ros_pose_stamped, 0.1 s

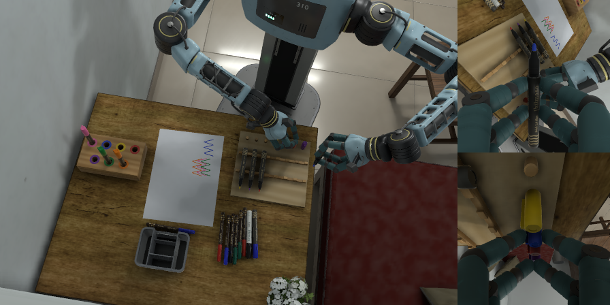R 378 160 54, -15 57 -81, -97 -26 0, 13, tips 19 -14 130, 19 15 130, -19 6 128, -19 -7 128. L 431 258 167, 17 -72 -67, -37 -68 64, 6, tips 18 11 129, 19 -11 130, -19 -11 130, -19 11 131. Base. Camera 957 171 1235, -36 -13 -93, -44 90 4
right_pose: {position: {x: 0.3782, y: 0.1597, z: 0.0542}, orientation: {x: -0.754, y: 0.579, z: 0.246, w: 0.187}}
right_gripper: {position: 0.0130}
right_thumb: {thumb_x: 0.0186, thumb_y: -0.0143, thumb_z: 0.1304}
right_index: {index_x: 0.0186, index_y: 0.0149, index_z: 0.1303}
right_middle: {middle_x: -0.0186, middle_y: 0.0062, middle_z: 0.1277}
right_ring: {ring_x: -0.0186, ring_y: -0.0068, ring_z: 0.1279}
left_pose: {position: {x: 0.4312, y: 0.2585, z: 0.1667}, orientation: {x: 0.902, y: -0.142, z: 0.154, w: 0.377}}
left_gripper: {position: 0.0064}
left_thumb: {thumb_x: 0.0185, thumb_y: 0.0112, thumb_z: 0.1294}
left_index: {index_x: 0.0186, index_y: -0.0113, index_z: 0.1303}
left_middle: {middle_x: -0.0186, middle_y: -0.0112, middle_z: 0.1305}
left_ring: {ring_x: -0.0186, ring_y: 0.0114, ring_z: 0.1305}
base: {forward: 0.0000, left: 0.0000, turn_left: 0.000}

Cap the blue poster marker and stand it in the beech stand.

right_pose: {position: {x: 0.3782, y: 0.1595, z: 0.0564}, orientation: {x: -0.754, y: 0.580, z: 0.245, w: 0.187}}
right_gripper: {position: 0.0002}
right_thumb: {thumb_x: 0.0186, thumb_y: -0.0013, thumb_z: 0.1249}
right_index: {index_x: 0.0186, index_y: -0.0045, index_z: 0.1210}
right_middle: {middle_x: -0.0186, middle_y: -0.0054, middle_z: 0.1212}
right_ring: {ring_x: -0.0186, ring_y: 0.0044, ring_z: 0.1216}
left_pose: {position: {x: 0.4313, y: 0.2584, z: 0.1663}, orientation: {x: 0.901, y: -0.146, z: 0.158, w: 0.375}}
left_gripper: {position: 0.0000}
left_thumb: {thumb_x: 0.0185, thumb_y: -0.0238, thumb_z: 0.1043}
left_index: {index_x: 0.0186, index_y: 0.0377, index_z: 0.0749}
left_middle: {middle_x: -0.0186, middle_y: 0.0377, middle_z: 0.0725}
left_ring: {ring_x: -0.0186, ring_y: -0.0376, ring_z: 0.0735}
